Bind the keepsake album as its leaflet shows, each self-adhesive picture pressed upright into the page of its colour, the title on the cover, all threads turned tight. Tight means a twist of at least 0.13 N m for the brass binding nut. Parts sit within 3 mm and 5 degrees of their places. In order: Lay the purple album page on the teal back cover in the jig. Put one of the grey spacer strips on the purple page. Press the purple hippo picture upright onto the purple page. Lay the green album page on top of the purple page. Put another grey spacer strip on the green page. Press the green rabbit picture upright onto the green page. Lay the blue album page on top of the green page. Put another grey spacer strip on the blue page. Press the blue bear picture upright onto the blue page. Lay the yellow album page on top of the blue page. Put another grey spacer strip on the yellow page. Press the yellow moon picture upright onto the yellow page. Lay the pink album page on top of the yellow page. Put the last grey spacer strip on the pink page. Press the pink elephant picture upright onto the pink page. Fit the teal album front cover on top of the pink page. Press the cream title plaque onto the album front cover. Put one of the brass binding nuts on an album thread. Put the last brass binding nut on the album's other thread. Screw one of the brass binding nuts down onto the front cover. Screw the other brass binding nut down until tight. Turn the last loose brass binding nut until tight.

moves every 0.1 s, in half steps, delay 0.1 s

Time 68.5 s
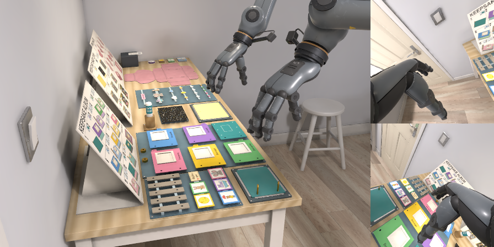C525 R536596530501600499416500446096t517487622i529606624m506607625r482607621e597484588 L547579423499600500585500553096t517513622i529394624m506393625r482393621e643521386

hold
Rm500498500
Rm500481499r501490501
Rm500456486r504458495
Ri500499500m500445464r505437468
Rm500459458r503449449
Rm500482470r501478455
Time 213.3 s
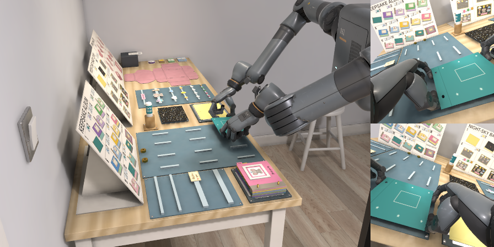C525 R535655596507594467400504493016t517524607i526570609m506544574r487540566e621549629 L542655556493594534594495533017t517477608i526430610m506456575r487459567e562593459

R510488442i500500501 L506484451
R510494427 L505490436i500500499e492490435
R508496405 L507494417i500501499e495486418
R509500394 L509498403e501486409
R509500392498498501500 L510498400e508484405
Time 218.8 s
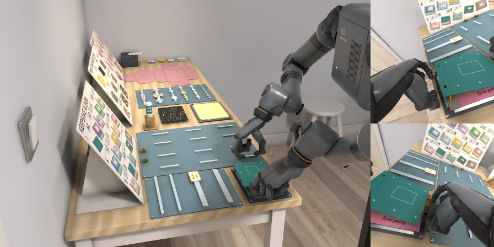C525 R551653512511596475401512501016t517524607i526569609m506544574r487540566e609603607 L557653464502596528595489529017t517476608i526430609m506456575r487459567e592559381

R501500502508502512500 L498500496488500508500
R500500500503502505500 L499500498495500504500
R500502500
hold
hold
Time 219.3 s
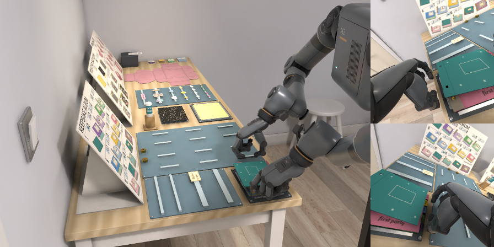C525 R551653512503598478400504504016t517524607i526569609m506544574r487540566e610605606 L556653463497598522596496529017t517476608i526430609m506456575r487459567e590562382

R504502498 L503502505500502500500
R507504497501500502500 L502504510499504503500
R511508495500500504500 L503504512498506505500
R511510495 L503502512500506504500
R509510496499500503500 L504502509500506504500
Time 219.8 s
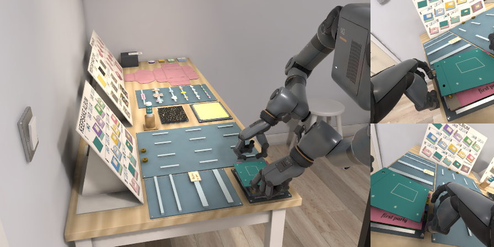C525 R552655511501598478400502504016t517524607i526569609m506544574r487540566e612606605 L557654465496598521597499526017t517476608i526430609m506456575r487459567e589564383

R507508497 L503502505
R505506497501500502500 L501502506
R504504498 L497500508
R502502499 L498500510
R501502497 L498500510
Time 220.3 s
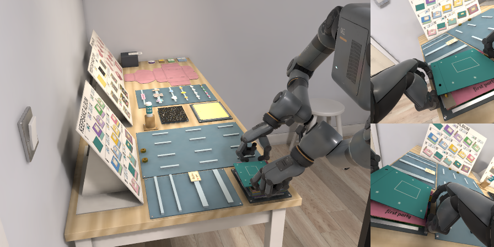C525 R554656511500598478400501504016t517524607i526569609m506544574r487540566e613607605 L557654467495598521597500524017t517476608i526430609m506456575r487459567e588566384

R500500496 L500500509
R499500494 L499500507
R500500496 L500500504
Li500501500
hold
hold
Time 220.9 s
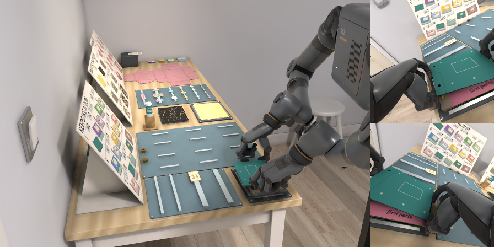C525 R554657510500598479400501504016t517524607i526569609m506544574r487540566e613607604 L557655469494598521597500524016t517476608i526431609m506456575r487459567e587567385

Ri500499500
R501498497
R501496497t501499501 L502498504
R502494495 L500496504
R500492496 L500496504
R502490495 L504496503500500500500
R505492496500496500500t501500500 L509498505500498500500
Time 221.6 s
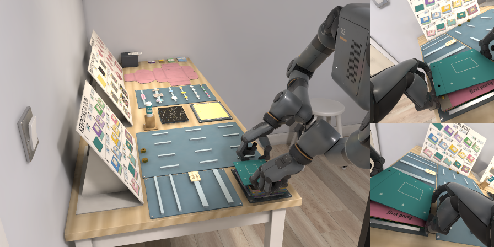C525 R554656510500598479400501504017t517523608i526569609m506544574r487540566e613607604 L557654469494598521597500525016t517476608i526431609m506456575r487459567e587567385

R507496497500494500500i500501500 L513498505500496500500
R507498497498492501500e494492510 L518498505500494500500e494510505
R509498496498492501500e494490510 L520500506500492500500e494512505
R507498497500492500500t501500499e499492507 L520500506500492500500e495516504
R507498497500492500500 L518498505500494500500
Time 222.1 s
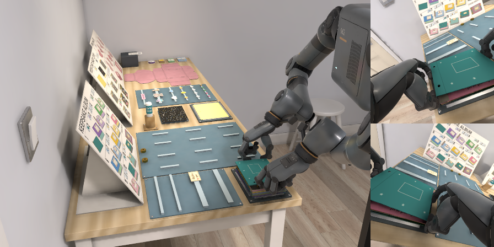C525 R555655510501598479400500499017t517523608i526569609m506544574r487540566e612606606 L561654469493598521595500530016t517476608i526431609m506456575r487459567e586569385

R507498497500494500500 L513500505
L509500505500498500500t500501499
hold
hold
hold
R500498496499498498500t500500501
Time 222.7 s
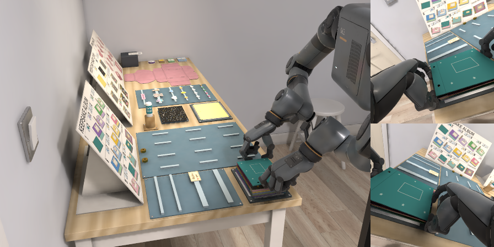C525 R556655510501598479400500496017t517523607i526569609m506544574r487540566e612605606 L563654469492598520594501533017t517477607i526431609m506456575r487459567e586572386

L500502504t500500501
L499504503i500499500
L499504503
L502504504t501500500
Rt501500500 L502506504
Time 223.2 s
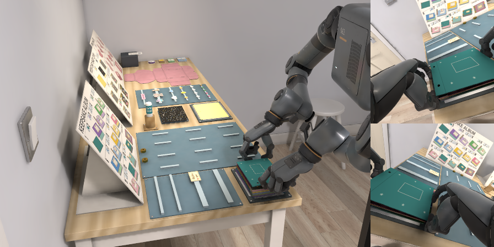C525 R556655510502598479400501495017t517524608i526569609m506544574r487540566e612605607 L563655469492598520594501533017t517477608i526430609m506456575r487459567e586572386

L502506504i500501500
L500504504
L500504504
hold
Ri500499501 Li500500501
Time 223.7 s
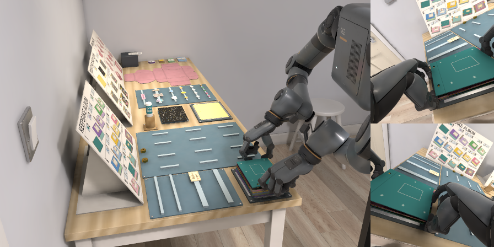C525 R556655510502598479400501495017t517524608i526569609m506544574r487540566e612605607 L563656469492598520594501533016t517477607i526431608m506456575r487459567e586573387

hold
Li500500502
hold
hold
R499498498i500500499 L503502501i500499502
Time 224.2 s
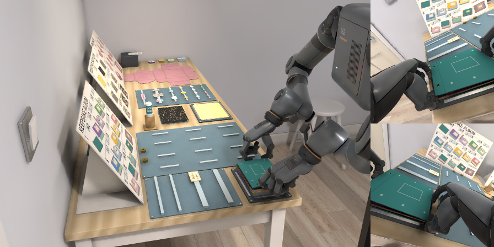C525 R556655510502598479400501495016t517524608i526569610m506544574r487540566e612605607 L562655469492598520594501534016t517477607i526432609m506456575r487459567e586573386

R500498500 L503500501
R499498503 L504500498
R498500505 L502502495t500500501
R499500507 L503500492
R498498510t499500500 L503498492t499500500i500500499
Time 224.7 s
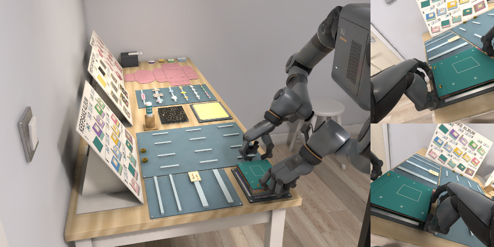C525 R556655511502598478400501495016t518524608i526569609m506544574r487540566e612604607 L563655469492598520594501533017t518477608i526430610m506456575r487459567e587572386

R498496510 L503498492
R499498507 L502498490
hold
hold
hold
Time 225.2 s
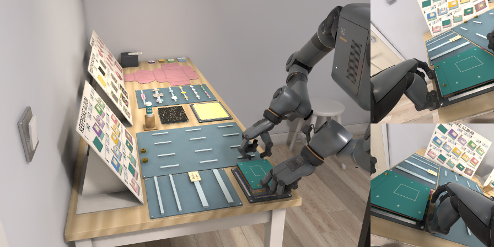C525 R556654512502598479400501495016t517524608i526569609m506544574r487540566e613603609 L563655467492598520594500533017t517477608i526431609m506456575r487459567e589570384

R500490500 L501488502t500504500i500496500e525510488
R498476501 L500478504e556526478
R496462502501500502500 L502482510502502499500e584550480
R490452502 L498488505e604564486
R472450507503498501500 L482492500498498501500e579558498
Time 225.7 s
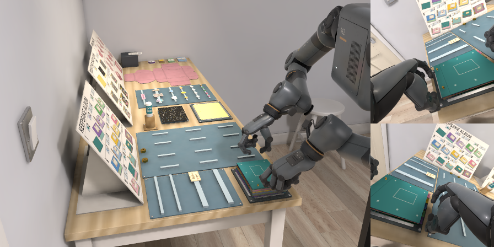C525 R555648513502598479400501495016t517524608i526569609m506544574r487540566e612602609 L564652468494598521595499532022t517480608i526427609m506456575r487459567e599576381

R452458512504496500500 L463496506495498503500
R429474518507496501500 L439500525494498501500
R412488524509496500500e451472499 L416502538493498499500
R404496526509494500500e450470497 L404502545490500498500
R404498526510494502500e453474494 L401500547488500499500
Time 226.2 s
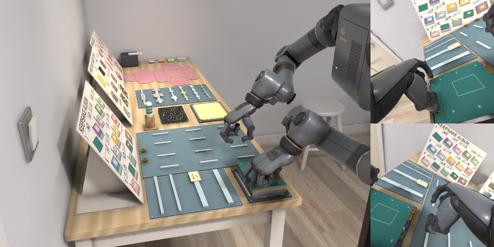C525 R535641518502599486400501490016t517524608i526569609m506544574r487540566e599595609 L546651475494599515594501534023t517480608i526427609m506456575r487459567e598591389

R404498526510494502500 L399498548490498498500
R404496526510494502500 L399498548490498498500e424520569
R404498526508494503500 L399498548490500498500e426510573
R404498526508494503500 L399498548488500499500e431504575
R412498524508496503500 L404504545490498498500e440500575
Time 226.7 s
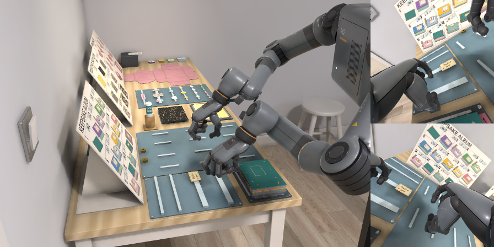C525 R511641524501600494401500485016t517524608i526569609m506544574r487540566e589590606 L521651486497600506594501534023t517480608i526427609m506456575r487459567e581596405

R424498521508496503500 L412510539491498500500e451498570
R443500516507496501500 L434516529494500501500e466498554
R465500510 L458518520
R482498504502500504500 L480512509498500501500
L495504503
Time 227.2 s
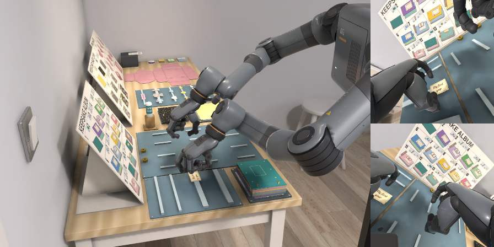C525 R495641529501600500402501482016t517524608i526569609m506544574r487540566e581586601 L503655495498600499594502535023t517480608i526427609m506456575r487459567e569596422

hold
R500500500500500500500 L499500498501500502500
R500500500 L499500498
hold
Rt500499502i500502503m500500502
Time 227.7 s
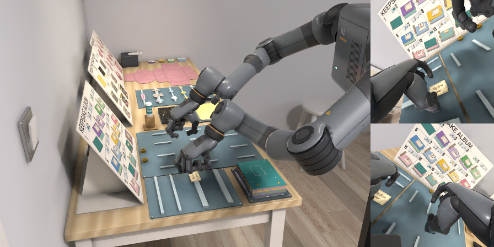C525 R495641529500600500402500482016t517524608i526569609m506544574r487540566e580586601 L502655495497600499594503535023t517480608i526427609m506456575r487459567e569596423

Rt500493509i501510511m500502514
Rt500480515i502524516m500512534
Rt500472512i503531510m500542545
Rt500473505i502524502m500555533
Rm500548514
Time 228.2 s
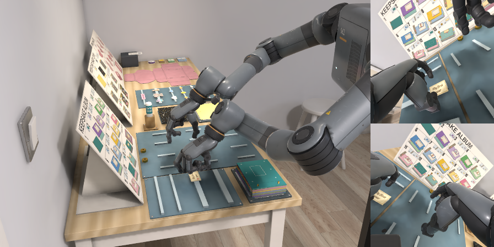C525 R495641529500600500402500482067t517500623i528598625m506569619r487540566e581586601 L502655495497600499594503535023t517480608i526427609m506456575r487459567e569596423

Rt500492498i500505499m500527501
hold
Rm500504500
Rt500501500i500499500m500499500
Rt500513502i499494501m500492500 L502504499
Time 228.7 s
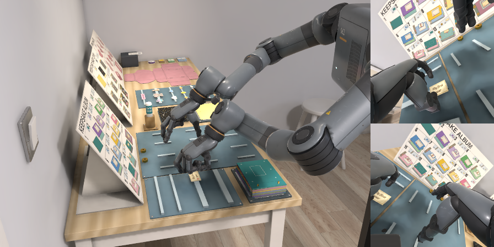C525 R495641529500600500402500482096t517488622i529607623m506607624r487540566e581586601 L502655494497600499594503535023t517480608i526427609m506456575r487459567e569596423

Rt500518502i499489501m500488500 L504508498
Rt500517501i499486501m500487500 L504514498
Rt500513500i499487500m500488500 L504516498
Rt500513500i499488500m500488500 L502516499
Rt500515500i499488500m500488500 L502514499
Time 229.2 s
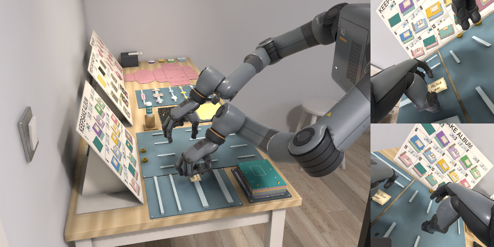C525 R495641529500600500402500482060t517511624i527587625m506588624r487540566e580586601 L503658494497600499594503535023t517480608i526427609m506456575r487459567e570598423

Rt500513500i499488500m500488500 L502512499
Rt500510500i499488500m500488500 L500508500
Rt500501500i499488500m500488500
Rt500501500i500495500m500495500
Rt500502500i500496500m500495500 Lt501497500i500504500
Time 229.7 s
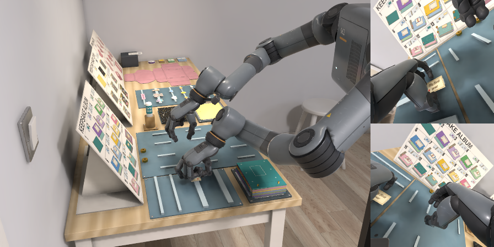C525 R495641529500600500402500482030t517523624i526569625m506570624r487540566e580586601 L503660494497600499594503535023t517480608i526427609m506456575r487459567e570598423

Rt501504499m500499499 Lt500495500i499506500
Rt501513497i499493498m500494498r500500498
Rt500502500i500498500m500499500r500500501 Lt500497500i499506500
Rt500507498i500496499m500496499r500500498 Lt500502499i500501499
Rt499494501i500503501m500501501r500500501 Lt501499499i500503498m500500499r500500498
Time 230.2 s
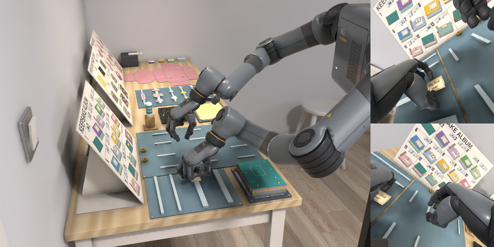C525 R495641529500600500402500482019t517531622i525565624m506566624r487540566e581586601 L503660494497600499594503535015t517476608i526434610m506456575r487459567e570598423

R498500501t500495501 Lm500500498
R491500504 Lt501496500i500504499m500500497r500500497
R479500508 Lt500495499i499505499
R460500514 Lt500495498i499506498m500500498r500500498
R443500520 L500500500t500494498i499508497m500500498r500500498
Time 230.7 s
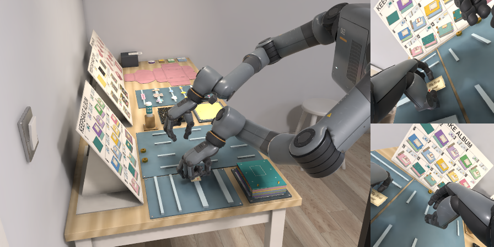C525 R492641530500600500402500482024t517526623i525567625m506567624r487540567e580586600 L503660494497600499594503535014t517476608i526434609m506456572r487459564e570598423

R426506526 L500490500t500493498m500500498
R416514529 L504474500t501493497i499509496m500500498r500500498
R417524530 L517458499t501492497i499510496m500500498
R421532529 L535454499t501491497m500500498r500499498e501490479
R429536527 L560468496t501491496i499511495m500500498e511496473
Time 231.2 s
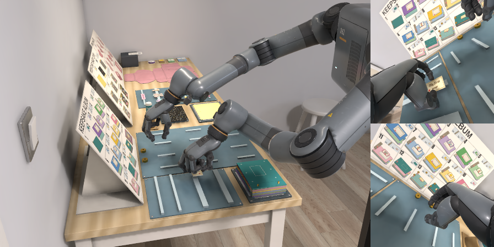C525 R471645537501600500402501482025t517526623i525567625m506567624r487540567e572584591 L506653494497600499594503535014t517476608i526434609m506456569r487459561e570597421

R440536522 L582484496t502490496m500500498r500499498e524508471
R459528515 L599496495t502489495i499512494m500500498e531516472
R477516508 L607500493m500499498r500499498e534518473
R491506504 L610500494m500499498r500499498e535520477
L608500495m500499498e535520481
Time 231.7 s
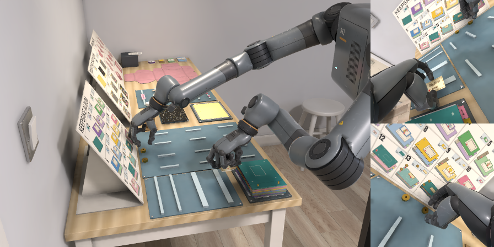C525 R458652541500600500402500482025t517526623i525567625m506567624r487540567e565583577 L530650492497600499594503535014t517476608i526434610m506455566r487458558e576599414

L599500495t501490496r500500499e532518487
L584502496m500500499r500500499e527516492
L558506497e520512495
L535508499i499511495
L516506501500500500500t502490496
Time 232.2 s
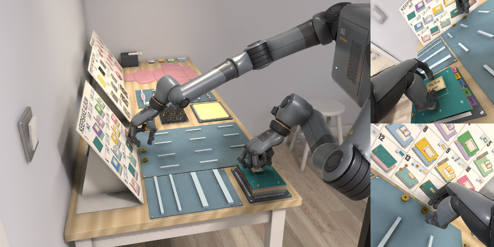C525 R458652541500600500402500482025t517526623i525567625m506567624r487540567e565583577 L552651491497600499594503535015t517476608i526434610m506455564r486457557e585604410

hold
hold
R500500500
R500506496 L501502497501500497500
R499512489 L500506496
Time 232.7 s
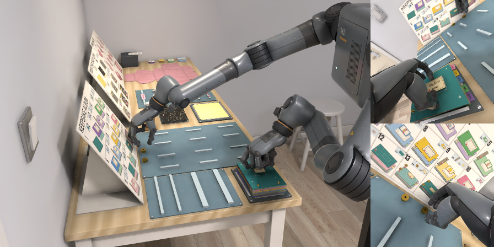C525 R458652541500600500402500482025t517526623i525567625m506567624r487540567e565584576 L553651491497600499594503535015t517476608i526434610m506455564r486457557e585604410

R500516487 L500508496501498497500
R499518489 L501508497
R500518496
R501516497 Lt501493497i499508496
R500512500m500502501 Lt501498499i500503499
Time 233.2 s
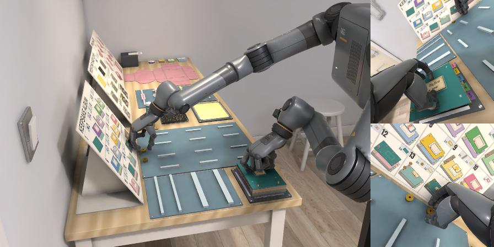C525 R458657539499600500402499482024t517526623i525567625m506565624r487540567e565585572 L553653491499600500593501536015t517476608i526434610m506455564r486457557e586604409

R500510500t500503500i500497500m500499501 Lt500501500i500499500
Rt500505500i500495500m500497501 L498496501t500502500
R500504500i500495500m500496500 L500492500t500503500i500497500
Rt500504500i500496500 L500494500i500496500m500501504r500501503
Lt500500499m500501507r500502506
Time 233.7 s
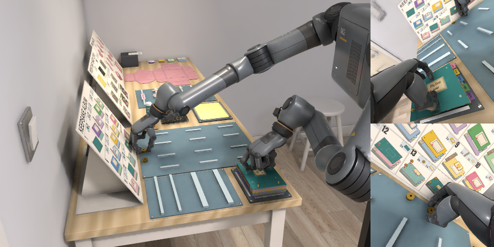C525 R458658539500600500402500482017t517530624i525563625m506562625r487540567e565586572 L553652491499600500593501536018t517478608i526432610m506455564r486457557e586604409

Rt501511497i500495498m500495498r500500498 Lm500501507r500503507
Rt502520493i499491496m500491496r500500497 Lt500496499i500504499m500500507r500501507
Rm500491496 Lt500495500i499506499m500500505
Rt501512497i500494499m500493498r500500497 L500498500
Rm500492497r500500497 Lt500497500i500505500r500500501
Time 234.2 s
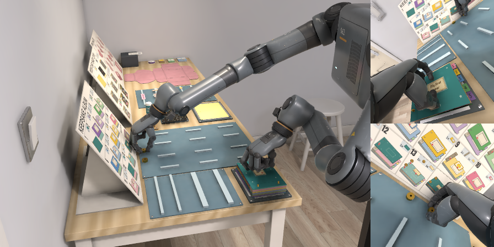C525 R458658539500600500402500482011t517533623i525560623m506562624r487540564e565586571 L553652491499600500593501536013t517475608i526435609m506456574r487460566e586604409

Rt501511497r500500497
Rt501510497i500495498m500493497r500500497 Lt500498500
Rt500508498i500497499m500495498 Lt500498500i500501500
Rt500506498i500498499r500501497 Lt500497500
Lt500500499i500502500
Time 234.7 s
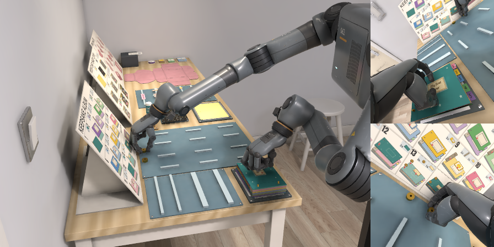C525 R458658539500600500402500482012t517532623i525560624m506562624r487540559e565586571 L553652491499600500593501536007t517471608i525438609m506456575r487460567e586604409

Rt500505498 Lt500497498i499505498m500500498r500500498
Rt500506498r500501499 Lt500501500i500501500m500500499r500501500
Rt500508498 Lt500497500i500502499m500500499r500500499
Rt501510498i500497499m500494498r500501499 Lt500499501i500497501m500500501r500500501
Rt501511497i500496499
Rm500493497
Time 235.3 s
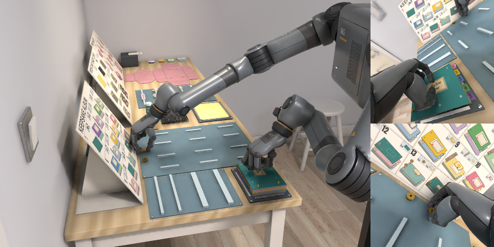C525 R458658539500600500402500482012t517532623i525560624m506562625r486542557e565586571 L553652491499600500593501536003t518468607i525440608m506456574r487460566e586604409

Rt501509497
hold
Rt500508498i500497499m500494498
L500506500498502501500
L502512499499502503500
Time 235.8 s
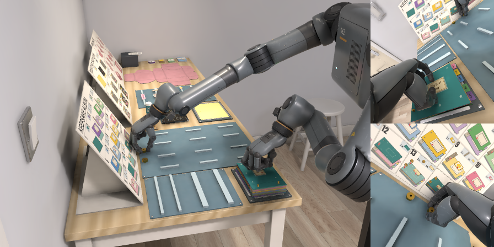C525 R458658539500600500402500482012t517532623i525560624m506561624r486543556e565586571 L553652491499600500593501536004t517468607i525439609m506456575r487460567e586604409

L503514501
R500498500 L503512501
R500488500 Lt500501501
R501474497499498498500 L500506500
R511456490499494498500 L500498500
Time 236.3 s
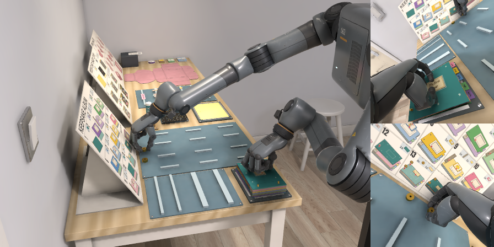C525 R458656539500600500402500482012t517532623i525560624m506561625r486543556e565585572 L553653491497600500594503535004t517468607i525439608m506456575r487460567e586605409

R524442480500488500500e506480555 L499484498
R546452463500478500500 L498456496e488488497
R568470448500470500500t501509497 L494432492498500501500e483482492
R581488437500466500500t501510497i500497499m500493497 L483418479e485474483
R586498433501462497500t501511497 L473416462e492466469
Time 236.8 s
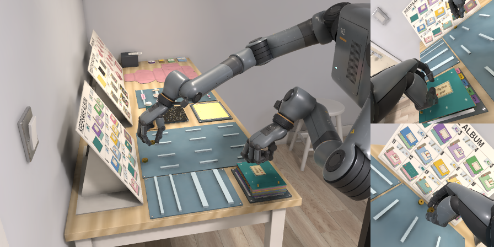C525 R470645530499600500407499464012t517532623i525560624m506561625r486543556e568582585 L552643489497600499594503535005t517469608i525439609m506456575r487460567e584603408

R587500428501460497500t501511497i500496499m500492497 L461428445e502456453
R587502428499460498500t501512497 L452446432e512448441
R588502429499460498500 L446466424e524442433
R591502430499460498500t500511497 L442482419
R591500430499460498500t500510497 L440492416
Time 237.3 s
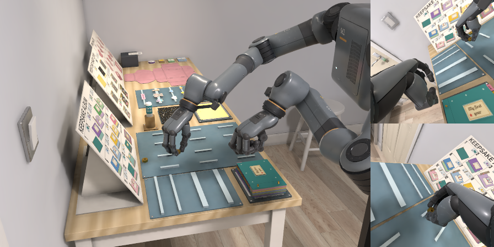C525 R497645509499600501429500430012t517533623i525560624m506561625r486543556e573583593 L538627470497600499594503535005t517469608i525439609m506456575r487460567e588587392

R588500429499460498500t500509497i500497499m500494497 L440498416
R587500428499460498500t500508497 L440500416
R587500428499462498500t500508498 L441502417e531440463
R586500430500462500500 L447500426
R587502432500460500500t500510497m500493497 L455498437
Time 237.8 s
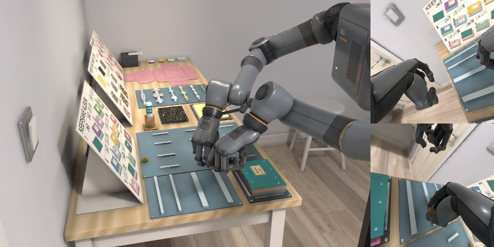C525 R518645492500600500455500411012t517532623i525560624m506561624r486543556e572584592 L523627450498600499594503535005t517469608i525439609m506456575r487460567e596574382

R589500431499460498500t500508498i500498500m500494498e483496473 L470500455
R587500432501462497500 L483500473
R580500436502466499500t500509497 L492498488
R569500445500470500500i500497499 L498500496
R548498462497478499500t500508498i500498499
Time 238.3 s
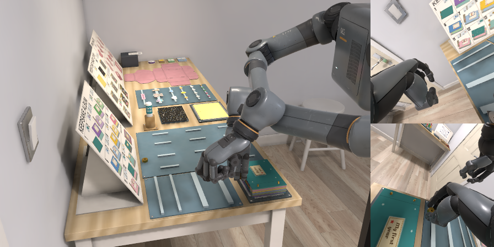C525 R541645474500600501489501401012t517532623i525560625m506561625r486543556e568584584 L517627441497600499594503535005t517469608i525439609m506456575r487460567e599568379

R529500477499486498500t500507498
R515500489t500506499m500495498
hold
Rt500507498m500494497
Ri500499500
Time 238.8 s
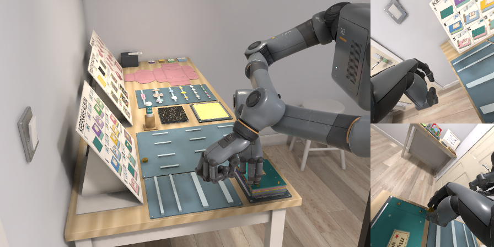C525 R547645470500600501498501400013t517531623i525560624m506561625r486543556e567585580 L517627441497600499594503535005t517469608i525439609m506456575r487460567e599568379

Rm500495498
Lt500503504i500495506m500500504
Lt499515513i501482515m500495523
Lt499528515i503466515m500471543
Lt500536509i503466507m500448542
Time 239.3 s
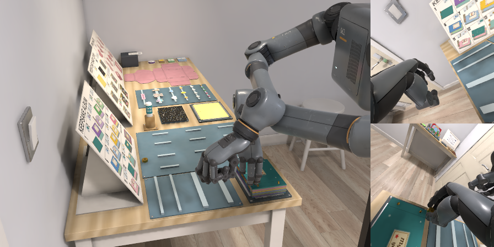C525 R547645470500600500497500400013t517532623i525561625m506561625r486543556e567585580 L517627441497600499594503535021t517478617i526426621m506455590r487460567e599568379

Lt501529502i502475499m500448524
Lm500464507
Lt500507498m500483500
hold
Lt500501500
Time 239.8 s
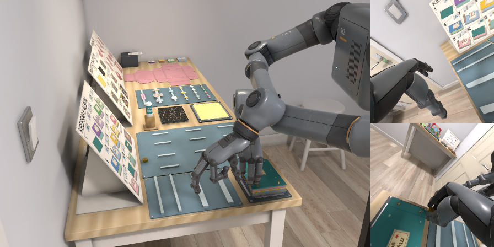C525 R547645470500600500497500400013t517532623i525561625m506561625r486543556e567585580 L517627441497600499594503535096t517512622i529394623m506394625r487460567e599568379

R503500501 Lt500491502i499507502m500503500
R511502504 Lt500485502i499513501m500509500
R520504506 Lt500483501i499515501m500512500
R523506507 Lt500488500i499511500m500512500
R520508506 Lt500489500i499511500m500512500
